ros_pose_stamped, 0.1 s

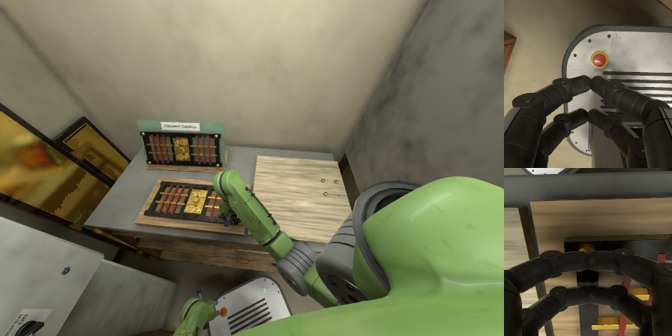R 405 -72 811, 0 1 -100, 48 88 1, 0, tips 19 -6 127, 18 6 128, -18 5 130, -18 -5 130. L 157 157 492, 0 0 -100, 0 -100 0, 0, tips 18 9 146, 18 -4 146, -18 -6 146, -18 7 146. Base. Head -22 50. Camera 98 -29 1499, 59 -24 -77, -38 -92 0
right_pose: {position: {x: 0.4051, y: -0.0721, z: 0.8107}, orientation: {x: -0.245, y: -0.969, z: -0.007, w: 0.000}}
right_gripper: {position: 0.0000}
right_thumb: {thumb_x: 0.0189, thumb_y: -0.0057, thumb_z: 0.1275}
right_index: {index_x: 0.0184, index_y: 0.0063, index_z: 0.1280}
right_middle: {middle_x: -0.0184, middle_y: 0.0049, middle_z: 0.1305}
right_ring: {ring_x: -0.0184, ring_y: -0.0047, ring_z: 0.1303}
left_pose: {position: {x: 0.1575, y: 0.1570, z: 0.4920}, orientation: {x: -1.000, y: 0.000, z: -0.001, w: 0.000}}
left_gripper: {position: 0.0000}
left_thumb: {thumb_x: 0.0184, thumb_y: 0.0086, thumb_z: 0.1459}
left_index: {index_x: 0.0184, index_y: -0.0044, index_z: 0.1463}
left_middle: {middle_x: -0.0184, middle_y: -0.0064, middle_z: 0.1460}
left_ring: {ring_x: -0.0184, ring_y: 0.0067, ring_z: 0.1460}
base: {forward: 0.0000, left: 0.0000, turn_left: 0.000}
head: {pan: -0.391, tilt: 0.879}

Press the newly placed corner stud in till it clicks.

right_pose: {position: {x: 0.4038, y: -0.0726, z: 0.8106}, orientation: {x: -0.246, y: -0.969, z: -0.001, w: 0.000}}
right_gripper: {position: 0.0001}
right_thumb: {thumb_x: 0.0188, thumb_y: 0.0091, thumb_z: 0.1192}
right_index: {index_x: 0.0184, index_y: -0.0166, index_z: 0.1126}
right_middle: {middle_x: -0.0184, middle_y: -0.0194, middle_z: 0.1106}
right_ring: {ring_x: -0.0184, ring_y: 0.0197, ring_z: 0.1106}
left_pose: {position: {x: 0.1581, y: 0.1572, z: 0.4921}, orientation: {x: -1.000, y: 0.000, z: 0.001, w: 0.000}}
left_thumb: {thumb_x: 0.0184, thumb_y: 0.0057, thumb_z: 0.1446}
left_index: {index_x: 0.0184, index_y: -0.0007, index_z: 0.1448}
left_middle: {middle_x: -0.0184, middle_y: -0.0028, middle_z: 0.1445}
left_ring: {ring_x: -0.0184, ring_y: 0.0034, ring_z: 0.1441}
base: {forward: 0.0000, left: 0.0001, turn_left: 0.000}
